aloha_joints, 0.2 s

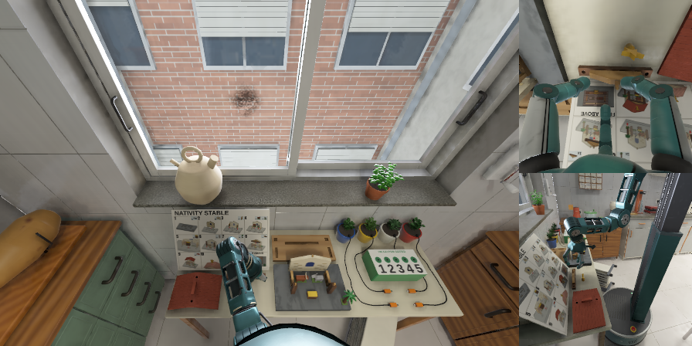R joints -45 9 84 -32 -112 -46, 370 201 100, 19 8 -98, 4 99 9, 54, tips 0 -35 152, 30 18 153, -31 18 152. Torso joints 789. Base. Head 25 43. Camera 105 36 949, 66 31 -68, 42 -91 0
[-0.788, 0.166, 1.465, -0.554, -1.953, -0.795, 0.36, 0.000, -0.035, 0.152, 0.030, 0.018, 0.153, -0.031, 0.018, 0.152, 0.789, 0.000, 0.000, 0.000, 0.438, 0.751]

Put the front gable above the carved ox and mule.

[-0.803, 0.260, 1.294, -0.507, -1.959, -0.757, 0.36, 0.000, -0.035, 0.153, 0.031, 0.017, 0.153, -0.030, 0.018, 0.153, 0.789, 0.000, 0.000, 0.000, 0.438, 0.751]
